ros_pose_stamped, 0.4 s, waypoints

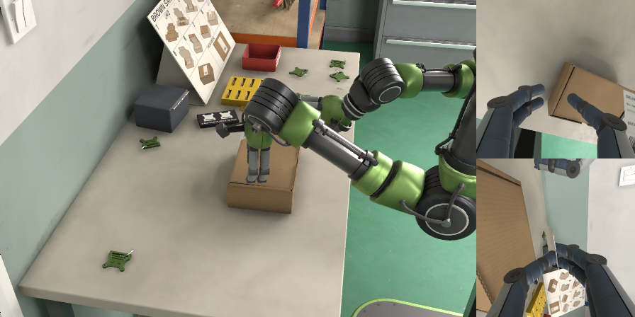R 457 -54 164, 97 10 -21, 21 3 98, 0, tips 0 -5 145, 12 7 147, -12 8 146. L 483 117 142, 12 -10 -99, 40 -91 14, 35, tips 0 27 145, 12 -25 147, -12 -25 147. Base. Camera 237 1024 868, 24 -77 -60, -96 -29 -1
right_pose: {position: {x: 0.4567, y: -0.0538, z: 0.1637}, orientation: {x: 0.521, y: 0.579, z: 0.465, w: 0.422}}
right_gripper: {position: 0.0000}
right_thumb: {thumb_x: 0.0000, thumb_y: -0.0054, thumb_z: 0.1452}
right_index: {index_x: 0.0115, index_y: 0.0074, index_z: 0.1468}
right_middle: {middle_x: -0.0115, middle_y: 0.0080, middle_z: 0.1462}
left_pose: {position: {x: 0.4828, y: 0.1167, z: 0.1424}, orientation: {x: 0.975, y: 0.206, z: 0.048, w: 0.060}}
left_gripper: {position: 0.0347}
left_thumb: {thumb_x: 0.0000, thumb_y: 0.0267, thumb_z: 0.1455}
left_index: {index_x: 0.0115, index_y: -0.0251, index_z: 0.1467}
left_middle: {middle_x: -0.0115, middle_y: -0.0252, middle_z: 0.1470}
base: {forward: 0.0000, left: 0.0000, turn_left: 0.000}

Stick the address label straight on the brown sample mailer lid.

right_pose: {position: {x: 0.4477, y: -0.0475, z: 0.1365}, orientation: {x: 0.518, y: 0.580, z: 0.468, w: 0.419}}
right_thumb: {thumb_x: 0.0000, thumb_y: 0.0020, thumb_z: 0.1418}
right_index: {index_x: 0.0115, index_y: -0.0010, index_z: 0.1431}
right_middle: {middle_x: -0.0115, middle_y: 0.0016, middle_z: 0.1435}
left_pose: {position: {x: 0.4831, y: 0.1166, z: 0.1422}, orientation: {x: 0.975, y: 0.206, z: 0.047, w: 0.060}}
left_gripper: {position: 0.0353}
left_thumb: {thumb_x: 0.0000, thumb_y: 0.0270, thumb_z: 0.1455}
left_index: {index_x: 0.0115, index_y: -0.0257, index_z: 0.1469}
left_middle: {middle_x: -0.0115, middle_y: -0.0256, middle_z: 0.1471}
base: {forward: 0.0000, left: 0.0001, turn_left: 0.001}
